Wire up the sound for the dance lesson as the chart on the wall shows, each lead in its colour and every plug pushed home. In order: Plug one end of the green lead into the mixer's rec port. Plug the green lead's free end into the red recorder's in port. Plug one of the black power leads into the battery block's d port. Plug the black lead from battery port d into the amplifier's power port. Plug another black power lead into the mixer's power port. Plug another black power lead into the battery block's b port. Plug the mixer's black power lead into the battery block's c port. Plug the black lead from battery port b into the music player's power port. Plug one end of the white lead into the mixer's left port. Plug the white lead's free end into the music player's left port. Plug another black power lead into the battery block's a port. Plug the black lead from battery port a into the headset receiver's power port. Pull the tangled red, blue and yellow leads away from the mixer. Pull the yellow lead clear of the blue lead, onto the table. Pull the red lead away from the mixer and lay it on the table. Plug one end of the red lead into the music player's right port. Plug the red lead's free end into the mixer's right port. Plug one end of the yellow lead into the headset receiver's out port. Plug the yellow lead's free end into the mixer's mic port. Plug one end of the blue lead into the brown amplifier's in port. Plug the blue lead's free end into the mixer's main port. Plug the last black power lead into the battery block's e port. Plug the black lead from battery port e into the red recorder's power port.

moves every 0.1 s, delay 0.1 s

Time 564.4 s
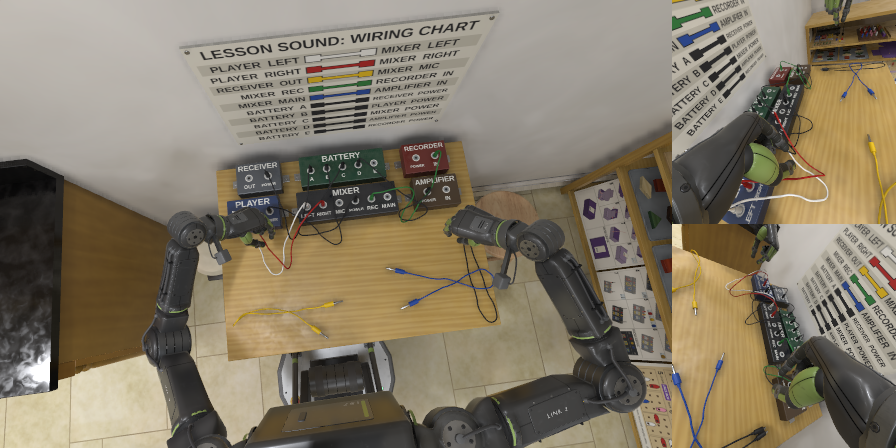C578 R573719289500600500415500553006t515532625i516561626m506543574r490540566l479539560e628684213 L454735290525593473426500433006t515468624i515438625m506456574r490460566l478461560e400726225

L513505481512523507500
L514507478515526507500
L515508476516527506500
L515508476516527504500
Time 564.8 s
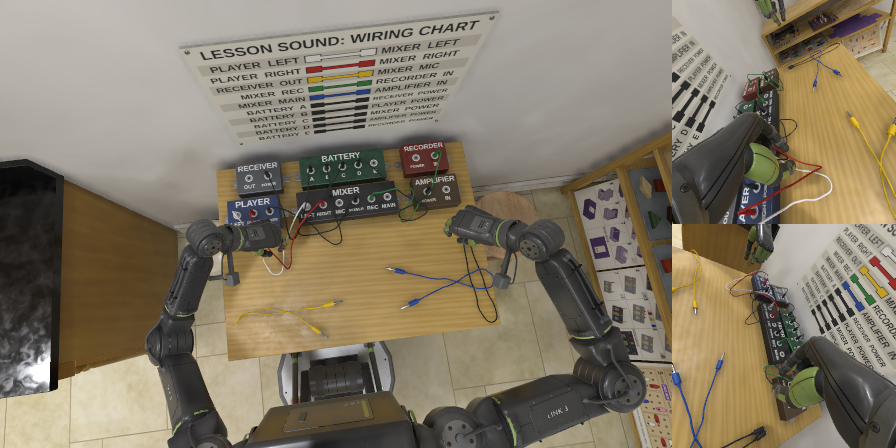C578 R573719289500600500415500553006t515532625i516561626m506543574r490540566l479539560e628684213 L459738282506599487407501463006t515468624i515438625m506456574r490460566l478461560e401727225

L515508476517528502500
L514509476517528501500
L513510477517527499500
L513511476517528497500
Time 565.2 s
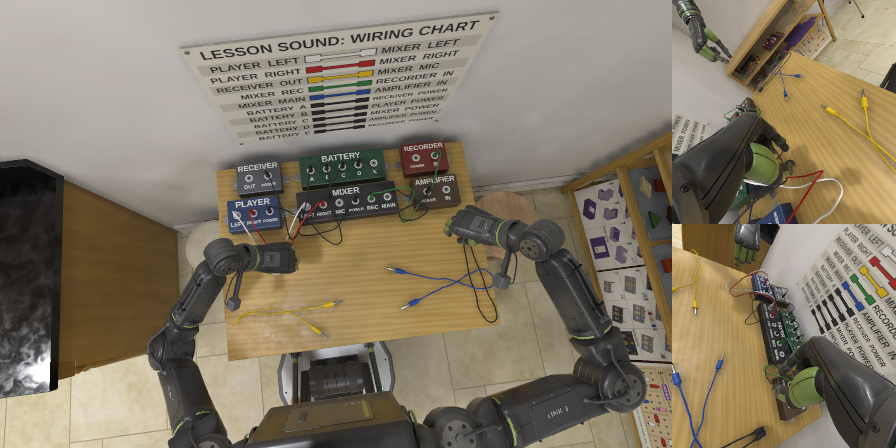C578 R573719289500600500415500553006t515532625i516561626m506543574r490540566l479539560e628684213 L466743273502599512400501505006t515468624i515438625m506456574r490460566l478461560e401730222

L512512476516528495500
L511512477516528493500
L511513477515528492500
L511513478514527490500
